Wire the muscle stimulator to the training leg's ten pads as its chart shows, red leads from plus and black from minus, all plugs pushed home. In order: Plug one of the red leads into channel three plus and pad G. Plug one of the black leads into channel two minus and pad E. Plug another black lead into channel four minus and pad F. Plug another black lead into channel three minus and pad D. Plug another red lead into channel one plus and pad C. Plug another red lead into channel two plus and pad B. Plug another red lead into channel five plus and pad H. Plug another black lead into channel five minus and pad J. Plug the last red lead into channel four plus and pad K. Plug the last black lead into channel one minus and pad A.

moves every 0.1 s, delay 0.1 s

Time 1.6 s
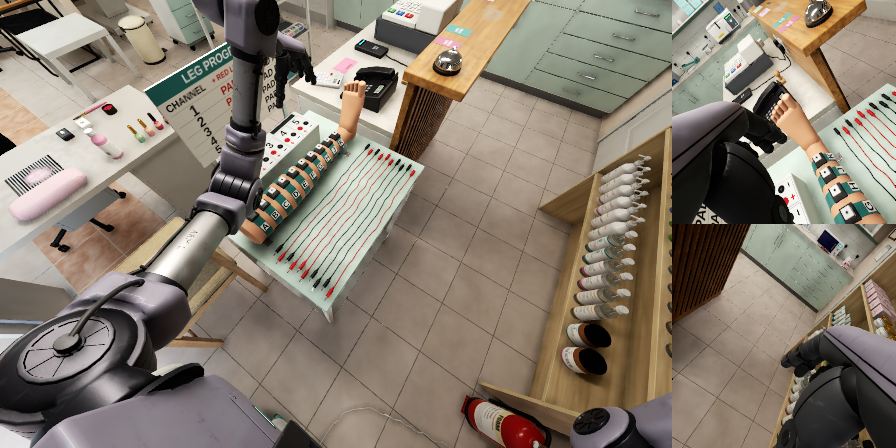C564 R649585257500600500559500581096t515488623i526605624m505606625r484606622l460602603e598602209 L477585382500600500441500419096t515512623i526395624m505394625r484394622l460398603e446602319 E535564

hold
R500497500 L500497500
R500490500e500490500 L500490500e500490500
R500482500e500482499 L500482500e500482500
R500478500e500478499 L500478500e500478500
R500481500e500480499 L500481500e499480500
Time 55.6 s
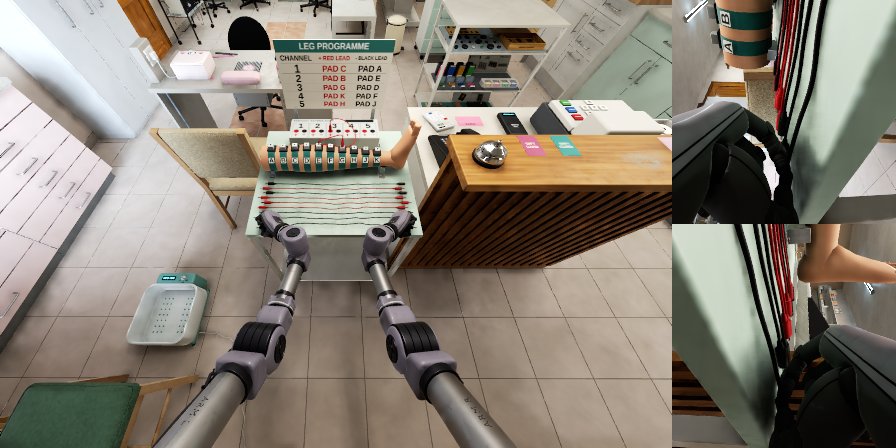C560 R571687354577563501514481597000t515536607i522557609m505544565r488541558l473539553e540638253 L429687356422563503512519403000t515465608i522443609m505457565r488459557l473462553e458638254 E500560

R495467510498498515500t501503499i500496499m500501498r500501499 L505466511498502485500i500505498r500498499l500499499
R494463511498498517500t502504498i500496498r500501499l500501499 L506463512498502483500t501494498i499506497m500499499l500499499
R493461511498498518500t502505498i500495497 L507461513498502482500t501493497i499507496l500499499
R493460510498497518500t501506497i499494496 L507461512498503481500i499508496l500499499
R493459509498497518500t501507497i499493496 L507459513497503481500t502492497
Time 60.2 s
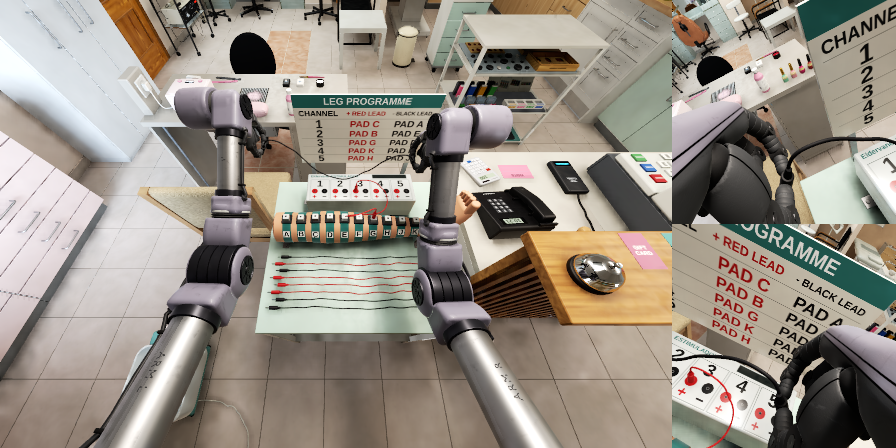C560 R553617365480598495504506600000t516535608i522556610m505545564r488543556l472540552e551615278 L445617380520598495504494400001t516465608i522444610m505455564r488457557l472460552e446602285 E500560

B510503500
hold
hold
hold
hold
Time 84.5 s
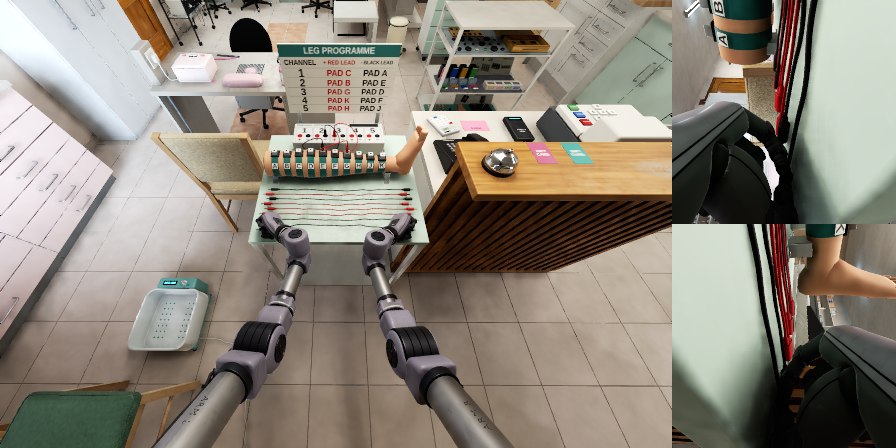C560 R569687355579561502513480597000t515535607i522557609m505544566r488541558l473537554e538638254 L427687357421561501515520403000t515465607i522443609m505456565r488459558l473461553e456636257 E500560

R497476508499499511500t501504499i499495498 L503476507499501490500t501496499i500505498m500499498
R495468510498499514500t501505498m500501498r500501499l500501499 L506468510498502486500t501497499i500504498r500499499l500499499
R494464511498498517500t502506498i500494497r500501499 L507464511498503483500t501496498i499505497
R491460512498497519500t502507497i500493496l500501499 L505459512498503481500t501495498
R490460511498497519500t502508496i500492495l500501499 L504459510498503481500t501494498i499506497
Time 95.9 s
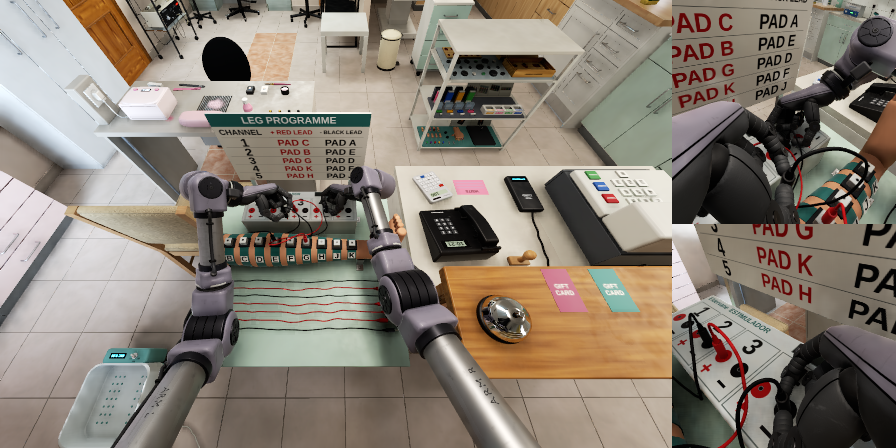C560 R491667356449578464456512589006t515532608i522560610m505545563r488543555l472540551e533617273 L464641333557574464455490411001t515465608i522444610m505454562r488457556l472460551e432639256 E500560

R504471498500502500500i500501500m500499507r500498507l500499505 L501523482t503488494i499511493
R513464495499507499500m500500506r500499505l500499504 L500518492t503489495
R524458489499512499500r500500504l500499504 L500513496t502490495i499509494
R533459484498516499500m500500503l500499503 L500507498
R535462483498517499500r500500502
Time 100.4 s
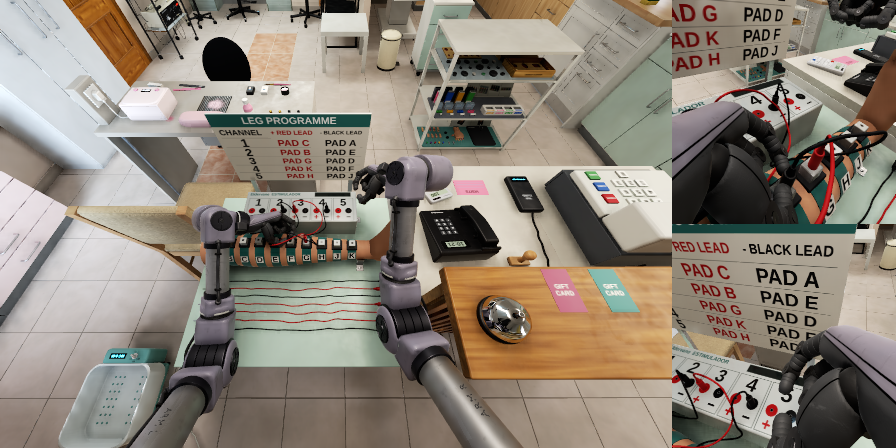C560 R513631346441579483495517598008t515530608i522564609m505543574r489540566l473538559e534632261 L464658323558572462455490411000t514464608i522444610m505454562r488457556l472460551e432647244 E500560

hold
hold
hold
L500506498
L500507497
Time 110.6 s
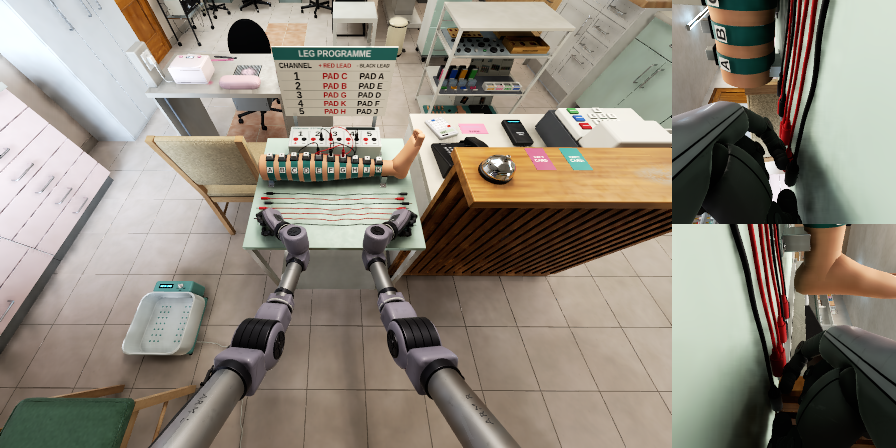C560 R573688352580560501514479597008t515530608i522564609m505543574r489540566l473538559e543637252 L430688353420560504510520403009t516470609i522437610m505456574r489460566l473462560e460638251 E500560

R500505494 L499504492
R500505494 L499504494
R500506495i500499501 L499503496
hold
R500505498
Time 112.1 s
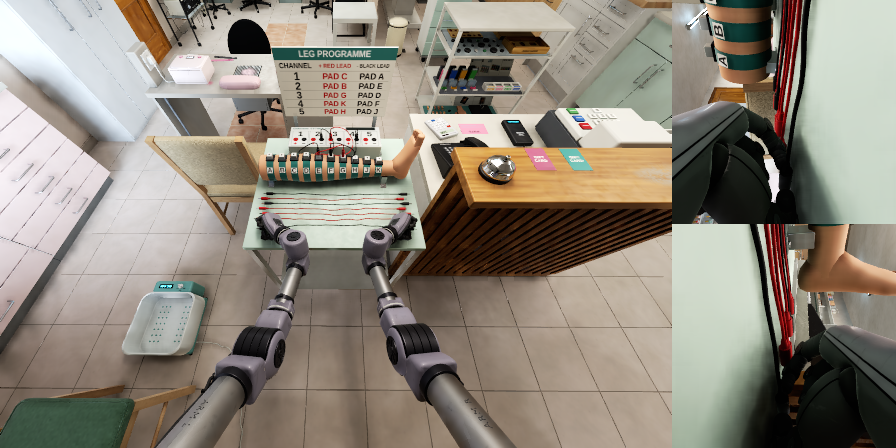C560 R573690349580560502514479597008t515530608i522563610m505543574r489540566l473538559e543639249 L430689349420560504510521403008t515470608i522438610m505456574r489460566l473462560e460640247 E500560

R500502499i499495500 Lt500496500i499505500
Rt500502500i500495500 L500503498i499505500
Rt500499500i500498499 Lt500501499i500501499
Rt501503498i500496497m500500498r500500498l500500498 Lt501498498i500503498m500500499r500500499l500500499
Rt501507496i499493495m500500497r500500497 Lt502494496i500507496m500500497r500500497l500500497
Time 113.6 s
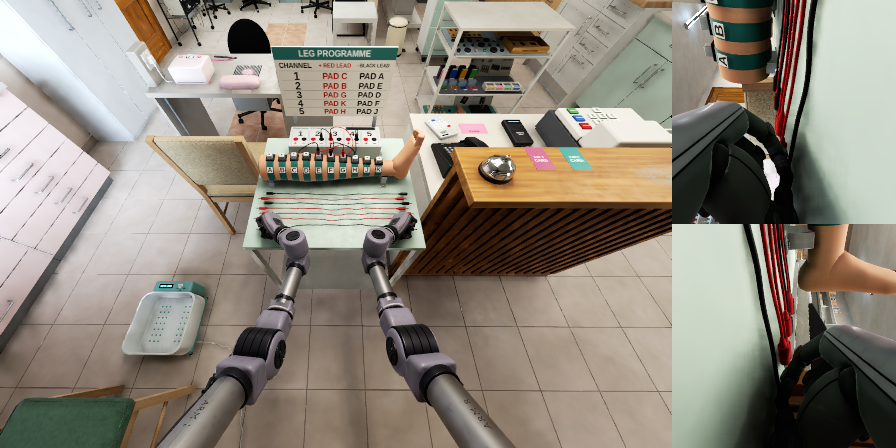C560 R573689349579562501514480597000t515536608i522557609m505543566r489540559l473538553e542639249 L430689349421562504510520403000t514465608i522444610m505456566r488459558l473462553e461641246 E500560

R496470509498498513500t501503499r500501499l500501499 L505469510498501487500t502496498i500504497m500499498r500498499l500499499
R494465510498498516500t501504498i500495497m500501499r500502499l500501499 L506465510498501484500t502495498i500505497m500499499
R493461511498497518500t501505498 L506461511498502482500i500506496l500499499
R492461510498497519500t501506497i499494496l500501500 L505461510497502481500t502493497l500499499
R490460507498497519500t501507497i499493496 L505460507497502481500t502492497i499508496
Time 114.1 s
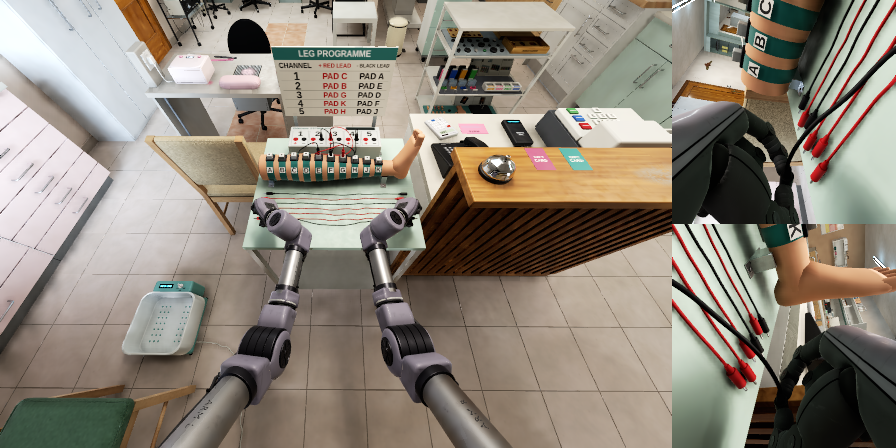C560 R570674354561579502514487598000t515535608i522557609m505545563r488543556l472540551e540638249 L433673354439579504512514402000t515465608i522444609m505455563r488457556l472461551e464639248 E500560

R487459503497498519500t501508496i499492495 L504459504498502481500t502491496i499508495
R484458498497498519500t502508496 L501458498497502481500
R482457494497497519500t502509496i499491495 L498457494497502481500
R480456491497497518500i499491496 L497455491497502482500
R479454489497497519500 L496455489497502481500
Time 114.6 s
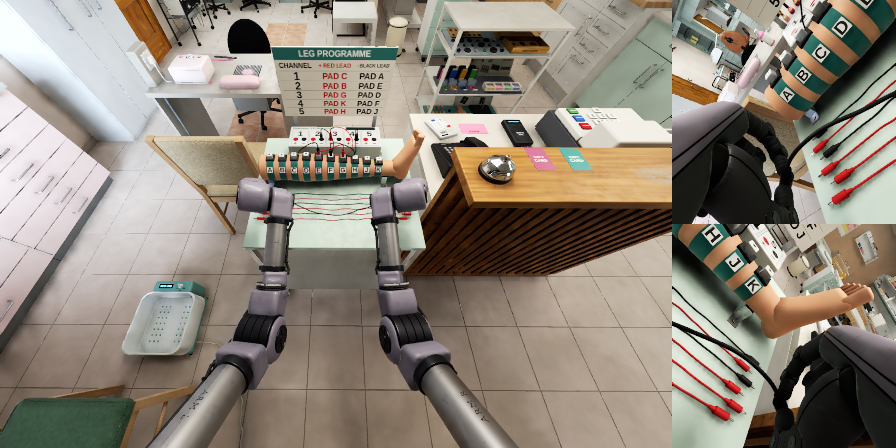C560 R563655355534594501513494599000t515535608i522556609m505545563r488543556l472540551e538633255 L436654355466594502511507401000t515465608i522444609m505455563r488457556l472460551e461634255 E500560

R479455488497498519500 L496455488497502481500
R478453488497498519500 L495454487497502481500
R479456488497498518500 L495457488497502482500
R481459489497498517500 L495459489497502483500
R484466490497499514500 L496465490497501485500
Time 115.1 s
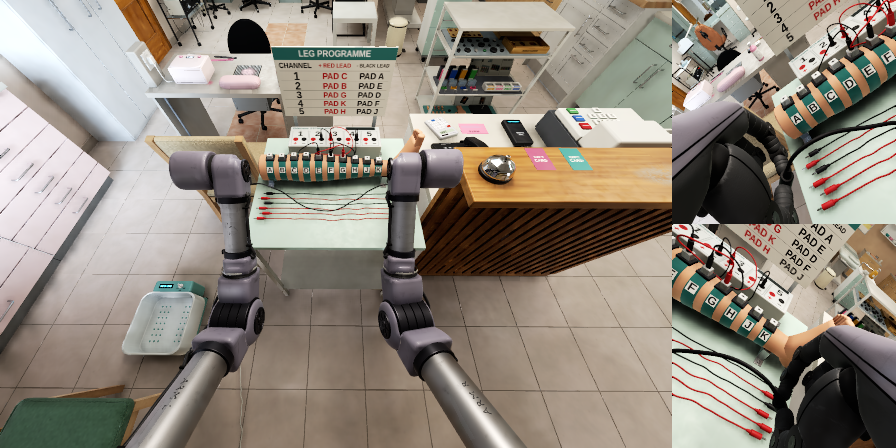C560 R549628348498600498506502600000t515535608i522556610m505545563r488543556l472540551e538626262 L435629348503600499507499400000t515465608i522444609m505455563r488457556l472460551e448629262 E500560

R487473493498499512500 L497473492497500488500
R492484495498499508500 L497485495498500492500
R498494498i499492495l500500499 L498494499
Rt502506498i499495497 L499499500t502495498i499505497
Rt502504498i500496497 Lt502497499i500504498
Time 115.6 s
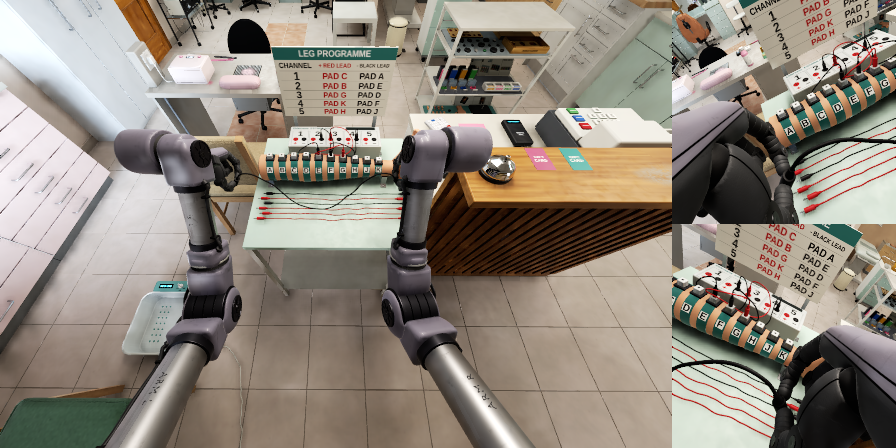C560 R542616345481598495503506600000t515535608i522556610m505545563r488543556l472540551e539622266 L435616345520598496504495400000t515465608i522444609m505455563r488457556l472460551e438624266 E500560

Ri500496498l500500501 Lm500500501r500501501l500500501
Rm500500501
Rr500499501
L500501501
hold
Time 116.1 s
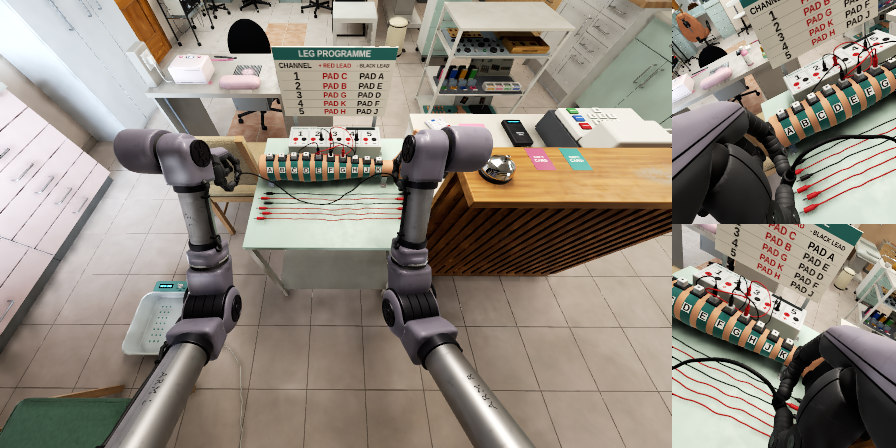C560 R542616345481598494503506600000t515535608i522556610m505545564r488543556l472540551e539622266 L435616345520598496505495400001t516465608i522444609m505455563r488458557l472460552e438624266 E500560

hold
hold
hold
B501500500
B505499500
B513498500
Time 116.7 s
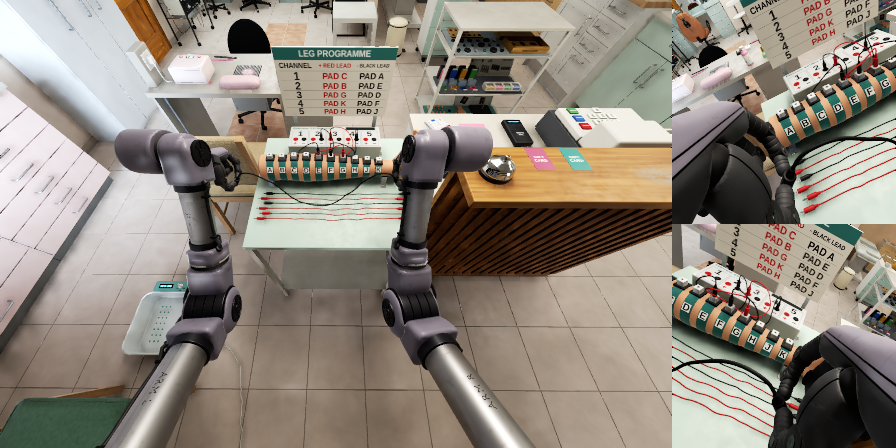C560 R542616345481598494503506600000t515535608i522556610m505545564r488542557l472540552e539622266 L435617345520598496505495400001t516465608i522444609m505455564r488458557l472460552e438624266 E500560

R500499501 B524497500
B536496500
B545495500
B552494500
B559494500
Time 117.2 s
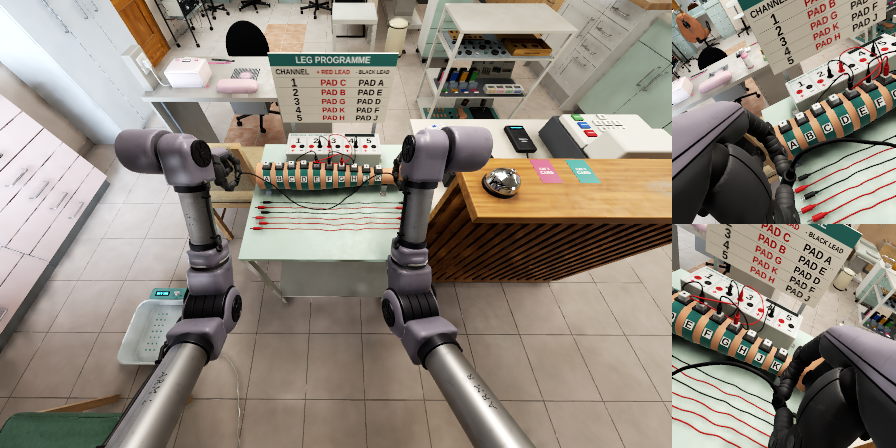C560 R539613352481598495504506600000t515535608i522556610m505545564r488542557l472540552e535618273 L432613353520598496504495400001t516465608i522444609m505455564r488458557l472460552e434620274 E500560

B563493499
B567493499
B569492500
B570492500
B565493500
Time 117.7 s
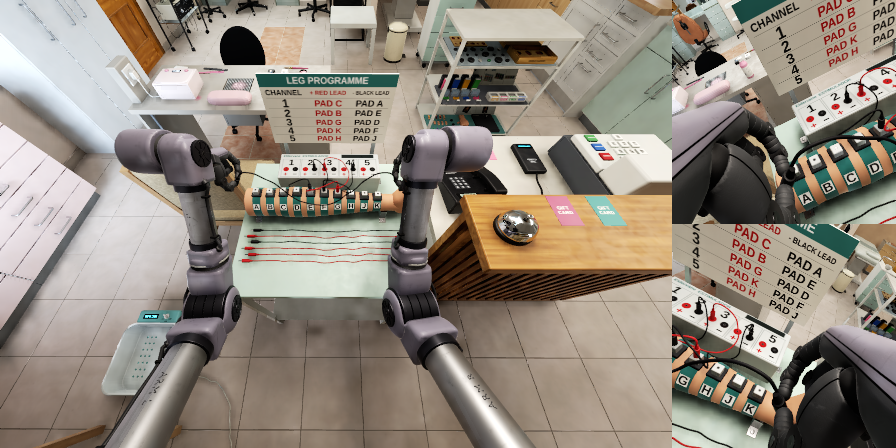C560 R540614349481598494503506600000t516535608i522556610m505545564r488542557l472540552e537620270 L432615349520598496505495400001t516465608i522444609m505455564r488458557l472460552e436622270 E500560

L500501499 B563493500
B557494500
B551494500
B542495499
B533496500
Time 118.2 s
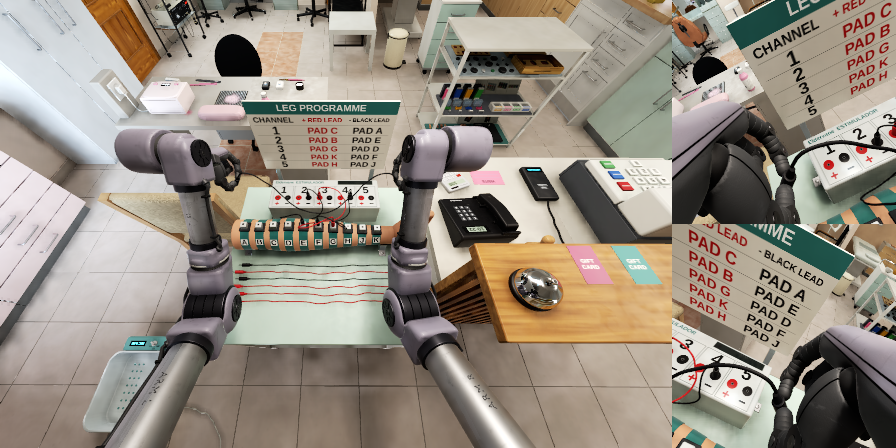C560 R542616351481598495504506600000t515535608i522556610m505545564r488542557l472540552e539622272 L435616351520598496505495400001t516465608i522444609m505455564r488458557l472460552e438624272 E500560

B523498500
B512499500
hold
hold
hold
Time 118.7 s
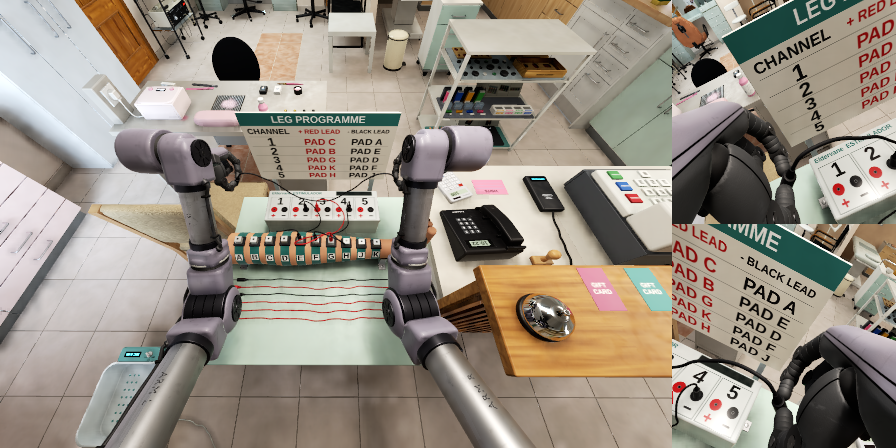C561 R539618346481598495506506600000t515535608i522556610m505545564r488542557l472540552e534623267 L431618348520598495503495400001t516465608i522444609m505455564r488458557l472460552e433625269 E500560

hold
hold
hold
hold
hold
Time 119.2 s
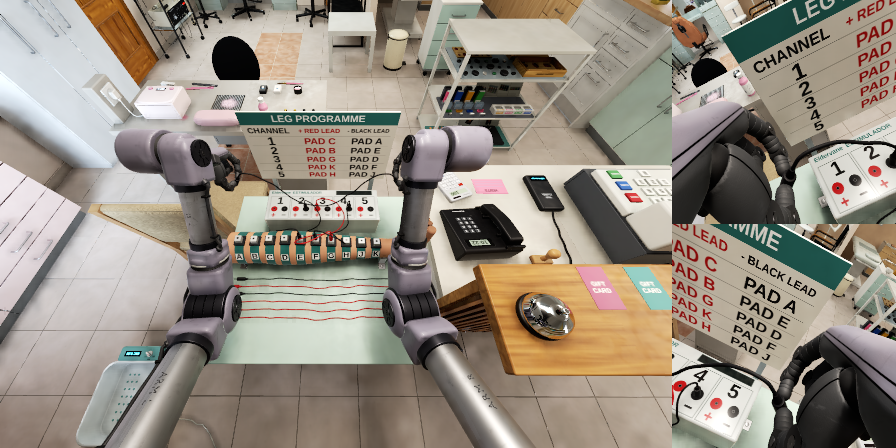C561 R539618346481598495506506600000t515535608i522556610m505545564r488542557l472540552e534623267 L431618348520598495503495400001t516465608i522444609m505455564r488458557l472460552e433625269 E500560

hold
hold
hold
hold
hold
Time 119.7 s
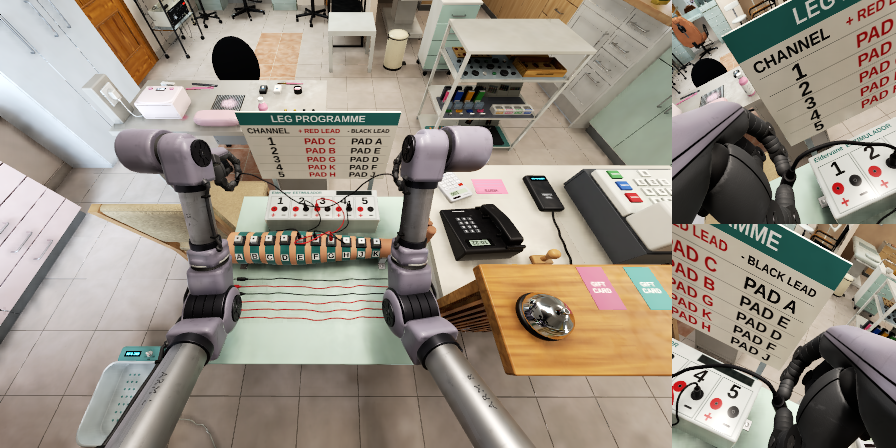C561 R539618346480598495506506600000t515535608i522556610m505545564r488542557l472540552e534623267 L431618348520598495503495400001t516465608i522444609m505455564r488458557l472460552e433625269 E500560

hold
hold
hold
R493504502499498503500t501505498i500495497l500499501 L506502497499503497500t501495498m500500501r500500501
R484508504498495506500t501508496i499492495 L512505493497506495500t501492497i500507496
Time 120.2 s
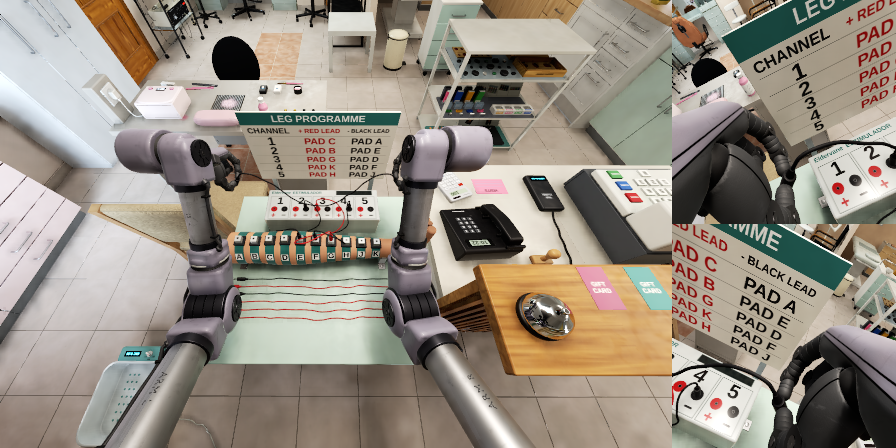C561 R538618346480598495505506600000t515535608i522556610m505545564r488542557l472540552e534623267 L432618348521598495502495400001t516465608i522444609m505455564r488458557l472460552e433625269 E500560

R477513506498493509500t501509496i499491495l500500499 L517508490496509492500t501491496i499508495m500500499r500500499
R472515508498491511500t502510496m500500499r500501499 L522510488496511490500t501490496i499509495m500500499
R468518510497490513500t502511495i499490494 L525511486495512489500t502489495i499510494l500500499
R466518510497490514500t503513494i499488492 L527512485494513488500t502487494i499512493
R464519511497489515500t503515493i499486491 L528512485494514487500t503485493i499514491r500499500
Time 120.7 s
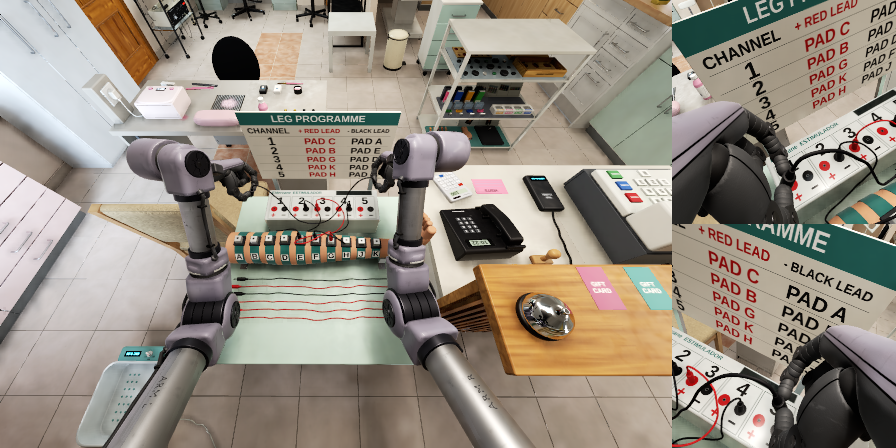C561 R524625350464592486489511599000t515535608i522556610m505545563r488543556l472540551e534623267 L443623342533593483483488402000t515465608i522444610m505455563r488458556l472460551e431628267 E500560

R464520510497489515500t504517491i499484489 L527513485494514487500t504483491i499516489
R464520511497489515500t504519490i499482488 L525511486494512488500t504482490i499518488m500500499
R463522511497489514500t504520488i498481486 L521509488495510490500t505480488i499519486
R462525511498489514500 L516507491497508492500
R463529511498491513500 L511505495498506494500
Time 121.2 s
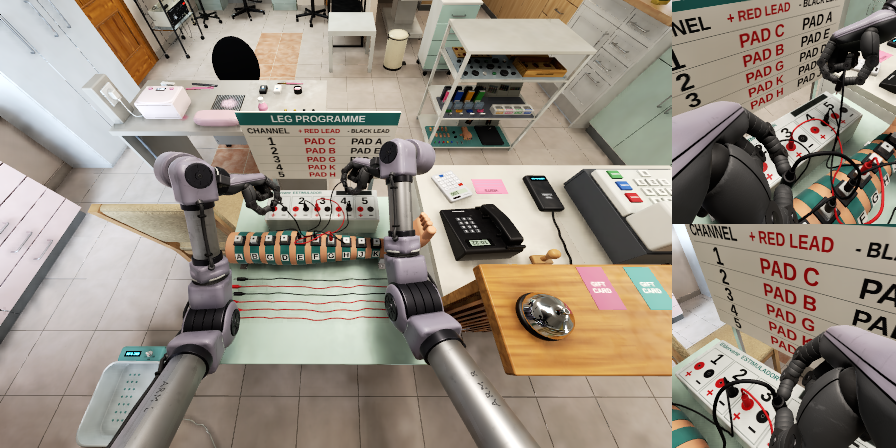C561 R504636355446579471466511593000t515536608i522556610m505545563r488543556l472540551e535621269 L456628333545582465459484410000t514465609i522444610m505455563r488457556l472460551e431632263 E500560

R468535509498494510500 L506503497t504482490i498518487
R476538507499497506500 Lt504486493i499514491m500499499r500500499
R486536504 Lt503491496i499510494l500499499
R493530503501500501500
R497522502 Lm500500501
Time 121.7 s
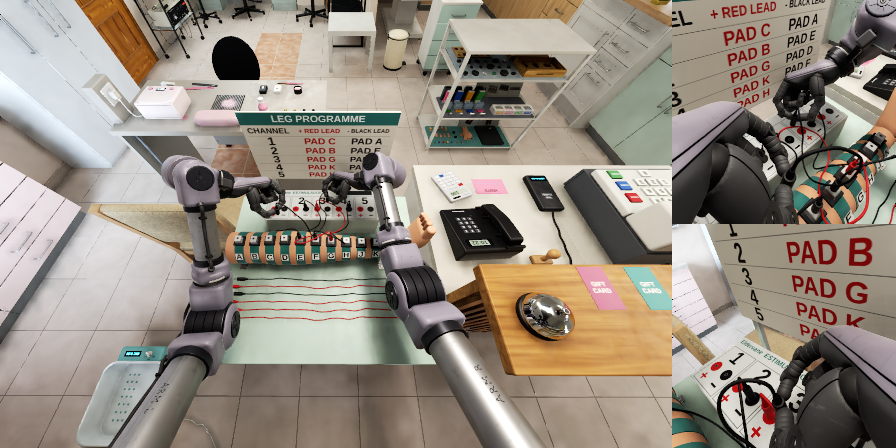C561 R491653359439571464457508590000t515536608i522556610m505545563r488543556l472540551e534614274 L458629332547580462455485412001t515465609i522444610m505454562r488457555l472459550e431633262 E500560

R500514501 Ll500500501
R500506500t505518489i499482487
R500502500t503514493i499485491m500501499r500500499l500501499
Rt502510495i499489494
hold
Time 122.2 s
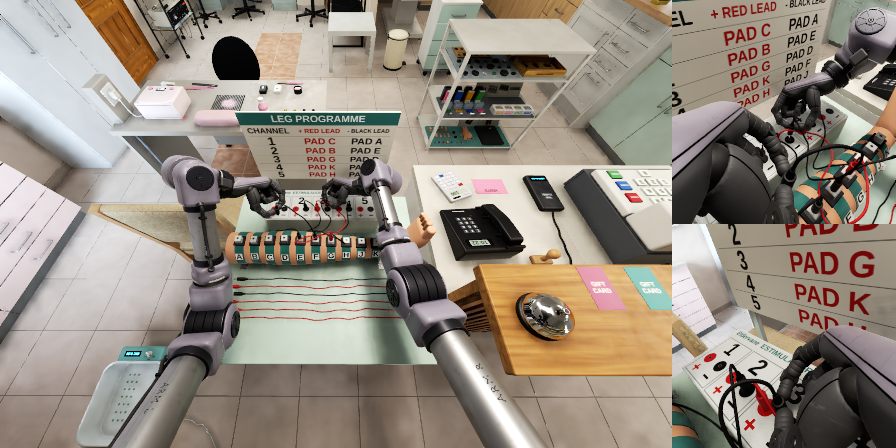C561 R490659359439571465457508590000t515536608i522556610m505545563r488543556l472540551e535613275 L458629332547580462455485412001t515465609i522444610m505455563r488457555l472459551e431633262 E500560

hold
Rl500500501
hold
L500500499
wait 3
R500501500498500498500
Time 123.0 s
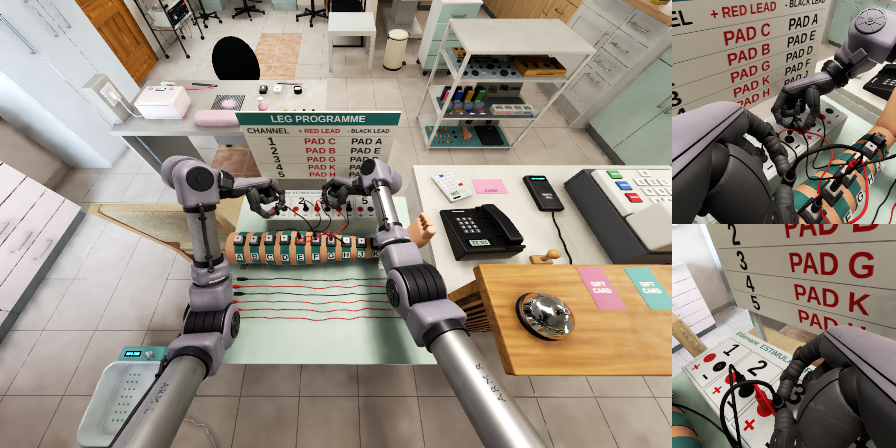C561 R490658359439571465457508590000t515535609i522556611m505546562r488543555l472541551e535613275 L458629332547580462455485412001t515465609i522444610m505455563r488457555l472459551e430633262 E500560

R501503500497500496500
R500504501497499496500
R500505500498499497500
R500504501499500498500t502512495i499488493
R500505500t502511495i499489493
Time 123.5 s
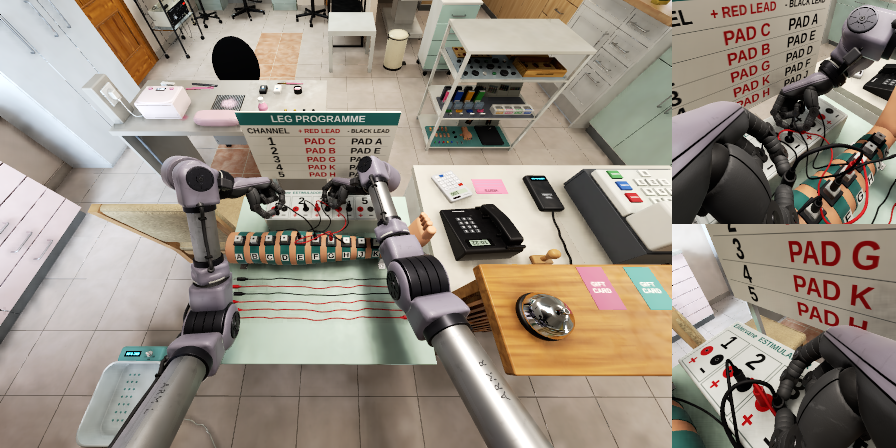C561 R491660359443572461457513589000t515535609i522556611m505546562r488543555l472541551e534607277 L458629332547580462455485412001t515465609i522444610m505455563r488457555l472459551e430633262 E500560

R500504500
R500504500
Rt503512494i499488493
hold
Rt503514493i499486492
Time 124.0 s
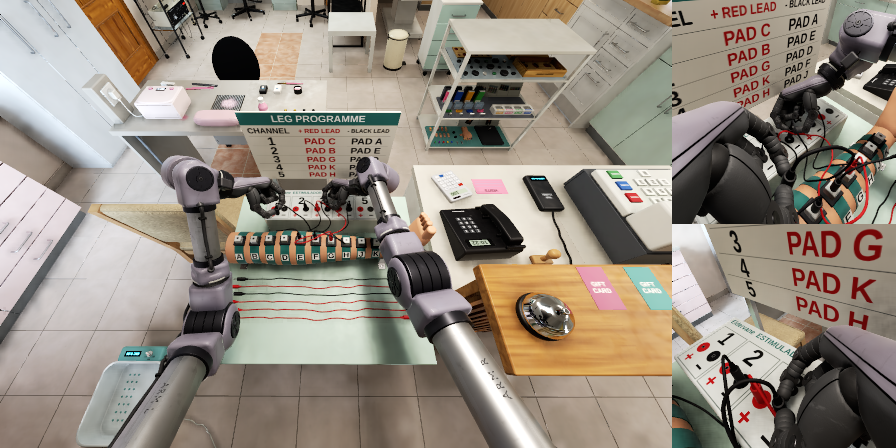C561 R490662359443573461457514589000t514535609i522556610m505546562r488543555l472541551e534605278 L458629332547580462455485412001t515465609i522444610m505455563r488457555l472459551e430633262 E500560

Rt503516492i499485490
Rt504518490i499483488
R500502499t504520488i499481486
R499503498t504522487i498480485
R499505498
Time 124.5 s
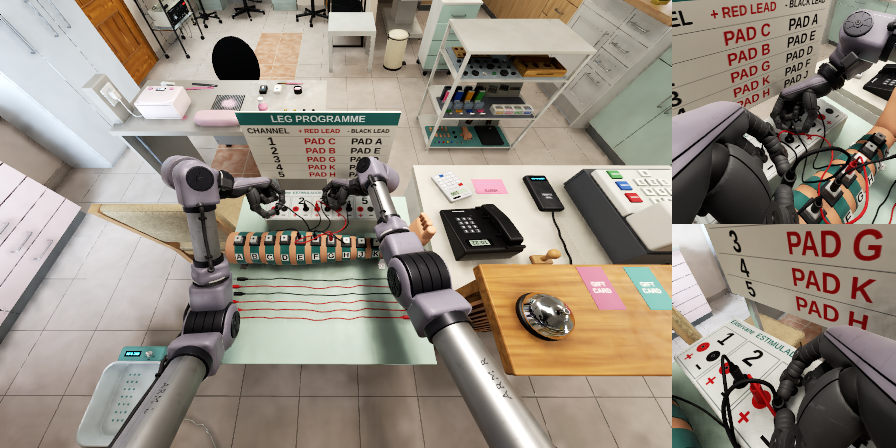C561 R491662359443573461457514589000t514535609i522556611m505546562r488543555l472541551e534605278 L458629332547580462455485412001t515465609i522444610m505455563r488457555l472459551e430633262 E500560

R499506498
R500507497
R500507497
R500508497
R500509497
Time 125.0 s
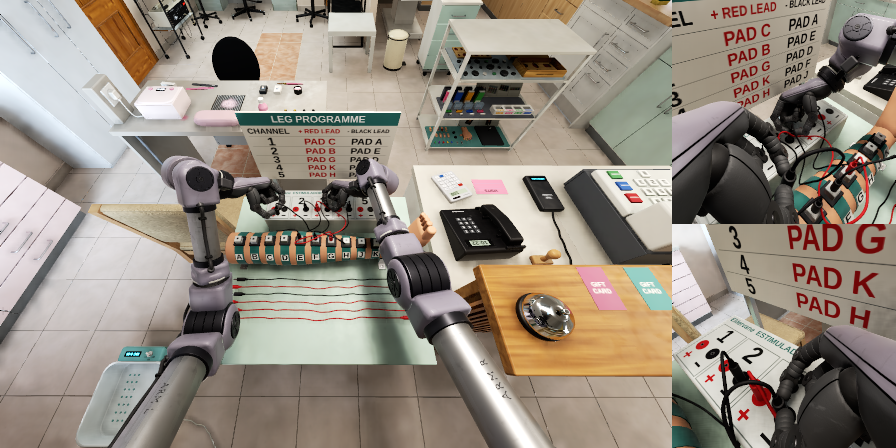C561 R490663359443573462457513589000t514535609i522556610m505546562r488543555l472541551e534606278 L458629332547580462455485412001t515465609i522444610m505455563r488457555l472459551e430633262 E500560

R500511496
R500512495
R500511495 L500500499
hold
hold
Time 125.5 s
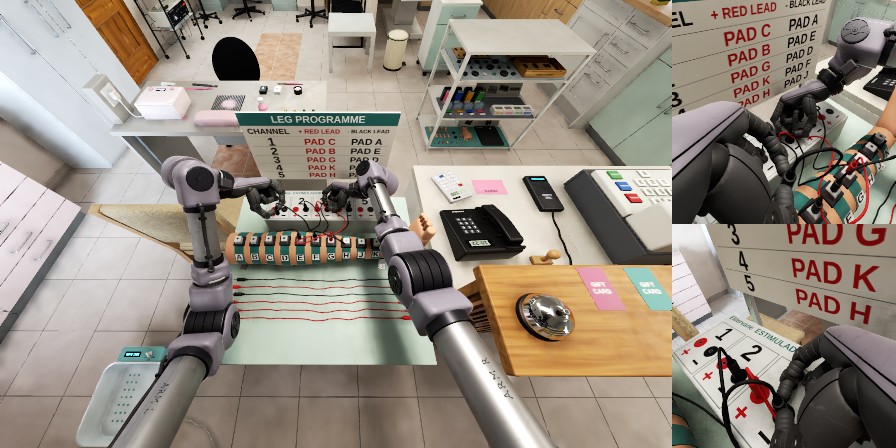C561 R490665359443573462457513589000t514535609i522556610m505546562r488543555l472541551e535604278 L458629332547580462455485412001t515465609i522444610m505455563r488457555l472459551e430633262 E500560

hold
R500507495t504519489i499483487m500499502r500500502l500499501
R500506495t503509495i500493494m500498506r500499505l500498503 L500501501500500499500
R500504496t501498499i500504498m500499507r500498506l501497506 L499506508500500496500
R499502496t501494501i500507500m500499508r500497508l500499506 L498512515500500492500
R499500497t501492501i501507500m500500506r500498507l500499503 L498518515501500489500
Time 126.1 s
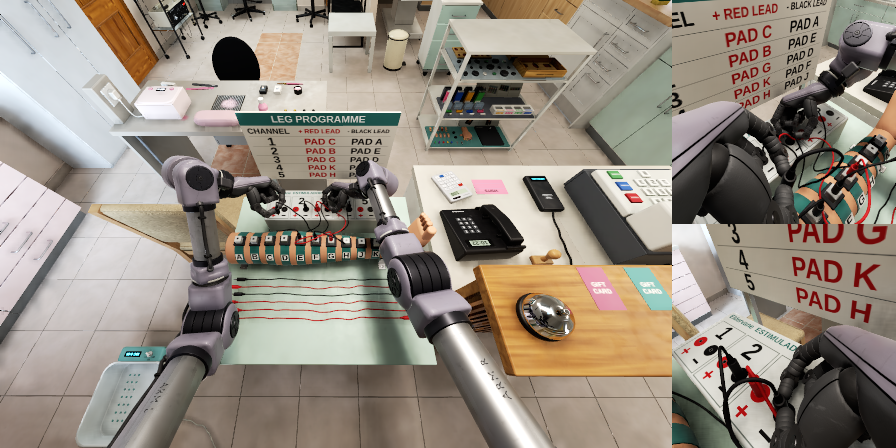C561 R490665359443573462457513589000t515536607i522558609m505544567r488542560l473539554e534606278 L458630333548579462455486412001t515465609i522444610m505455563r488457555l472459551e430633262 E500560

R499498498i500506501m500500505r500499504l500500502 L498523508501500488500t503488495i499512492
R500494499t500498500i500501500l500500503 L498524487501500492500t504486493i499514490
R500489500m500500501l500500503 L499522468t504484492i499515489
R500481499 L500522469t504485492
R502475498 L500523481t504484492
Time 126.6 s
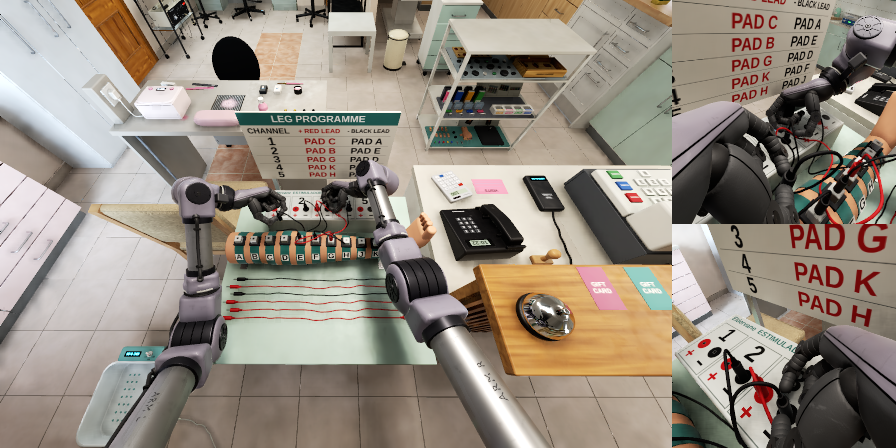C561 R490662358443573461457514589010t515529608i522564609m505544574r489540566l473538560e534609276 L458640331559571463453493412000t515465609i522444610m505455563r488457555l472459551e423638254 E500560

R509473493500503499500l500500499 L500518492t504485493
R517474486500506498500 L500512496t503490495i499510493m500500499l500500499
R524475479499508498500 L500507498
R530474476499510498500
R534476474500511497500 Lm500500501
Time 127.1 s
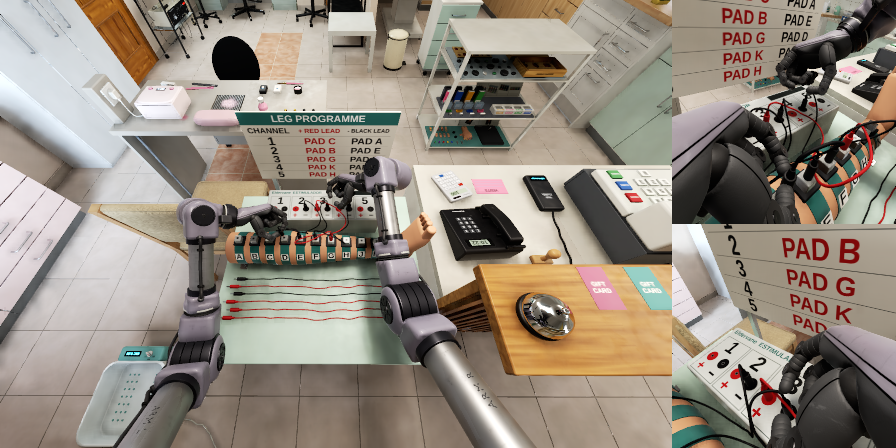C561 R496649353442574466464515592009t515529608i522563609m505544574r489540566l473538559e533623267 L458648326559571463453493412001t516465609i522444610m505455562r488457555l472459550e422643247 E500560

R535477472500511497500 L500501500
R534478472499510497500
R534477472499510497500
R531479476499509497500
R528482478499509497500
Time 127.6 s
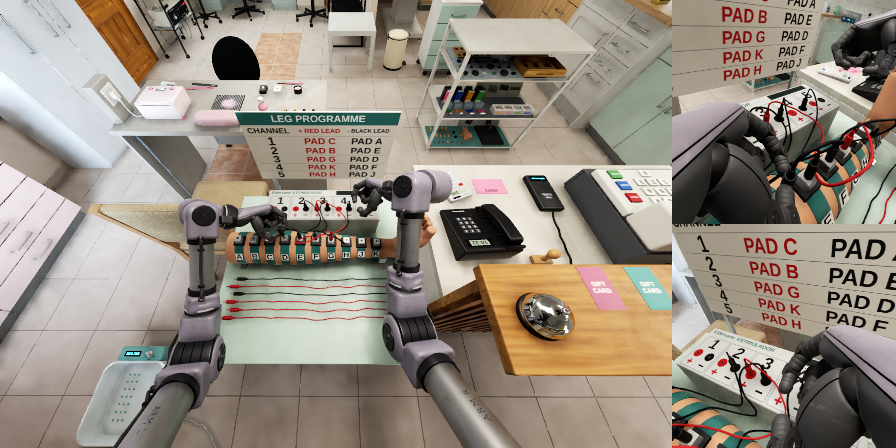C561 R512637340441577477483515597009t515529608i522563609m505544574r489540566l473538559e535635256 L458649326559571463453493412001t516465609i522444610m505455563r488457555l472459550e422643247 E500560

R521486483499507498500
R516490488500504499500
R510494493500502499500
hold
hold
